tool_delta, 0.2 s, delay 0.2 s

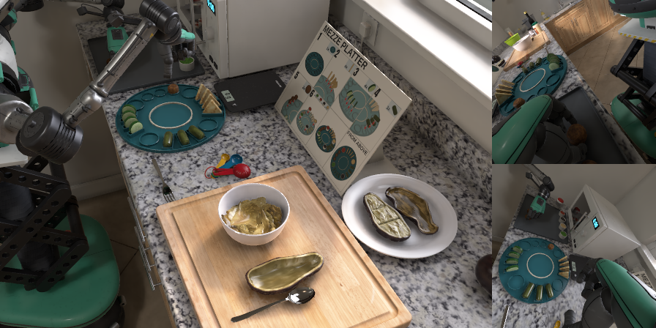R -178 683 1087, 0 100 0, 12 0 99, 29, tips 16 16 107, 16 78 108, 6 43 75, -10 41 66, -21 39 59. L -444 950 1514, -15 99 -7, -35 1 94, 20, tips 15 -22 125, 15 -71 126, 6 -43 74, -10 -40 66, -21 -39 60. Base. Camera 973, 0 67 74, 100 0 0

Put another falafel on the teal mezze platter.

R500500500500500500499t500501500m500500500r500500499l500500500 L500500500500500500483t500490498i501511497m500500497r500500497l500500497 B500500500
